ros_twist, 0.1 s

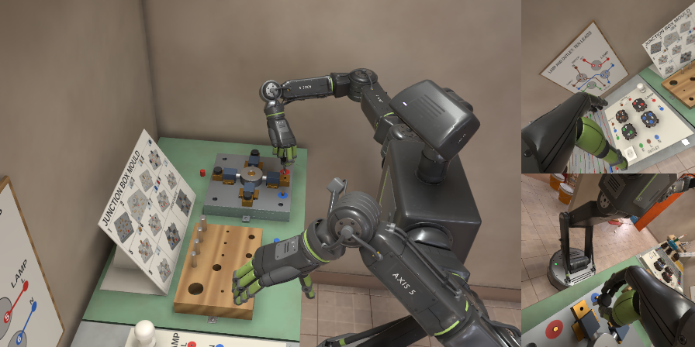R 357 -380 162, 1 1 -100, -49 87 0, 20, tips 15 30 124, 24 64 125, 6 65 125, -10 43 56, -22 42 51. L 352 388 471, 0 0 -100, -100 0 0, 96, tips 15 12 123, 21 -106 124, 4 -106 125, -13 -107 122, -28 -104 102. Base. Camera 350 936 1173, 5 -77 -63, -100 -9 3

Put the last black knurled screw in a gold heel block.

right_twist: {linear: {x: -0.013, y: -0.037, z: -0.042}, angular: {x: 0.00, y: 0.00, z: 0.00}}
right_gripper: {position: 0.005}
right_thumb: {thumb_x: 0.000, thumb_y: 0.000, thumb_z: 0.000}
right_index: {index_x: 0.000, index_y: 0.000, index_z: 0.000}
right_middle: {middle_x: 0.000, middle_y: 0.000, middle_z: 0.000}
right_ring: {ring_x: 0.000, ring_y: 0.000, ring_z: 0.000}
right_little: {little_x: 0.000, little_y: 0.000, little_z: 0.000}
left_twist: {linear: {x: 0.000, y: 0.000, z: 0.000}, angular: {x: 0.00, y: 0.00, z: 0.00}}
left_gripper: {position: 0.096}
left_thumb: {thumb_x: 0.000, thumb_y: 0.000, thumb_z: 0.000}
left_index: {index_x: 0.000, index_y: 0.000, index_z: 0.000}
left_middle: {middle_x: 0.000, middle_y: 0.000, middle_z: 0.000}
left_ring: {ring_x: 0.000, ring_y: 0.000, ring_z: 0.000}
left_little: {little_x: 0.000, little_y: 0.000, little_z: 0.000}
cmd_vel: {linear: {x: 0.000, y: 0.000}, angular: {z: 0.00}}
